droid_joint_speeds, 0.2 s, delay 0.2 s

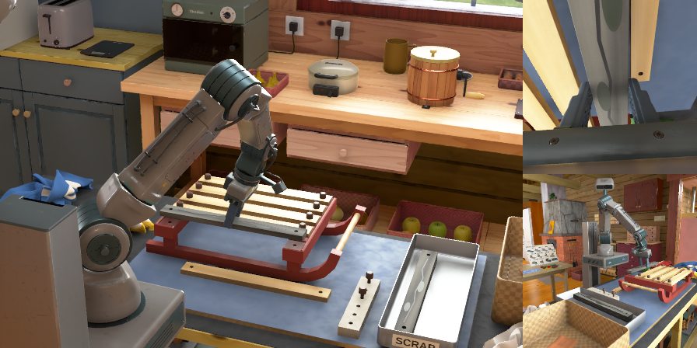R joints 51 43 43 108 -15 45 -94, 524 -88 150, -1 30 -95, -100 0 1, 39. Torso joints 595. Base. Camera -1158 -787 1117, 85 32 -42, 35 -94 1

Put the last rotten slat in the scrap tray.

[0.14, -0.07, -0.20, -0.19, 0.10, 0.09, 0.24, 1.00, 0.000, 0.000, 0.000, 0.00]
